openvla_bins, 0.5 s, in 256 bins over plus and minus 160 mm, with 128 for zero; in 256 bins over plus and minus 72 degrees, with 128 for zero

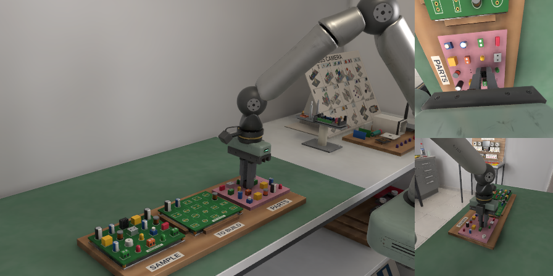R 107 118 1226, -3 95 32, -70 -25 67, 11. Camera 1397, 3 -95 -32

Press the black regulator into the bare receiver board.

128 123 126 128 128 128 1
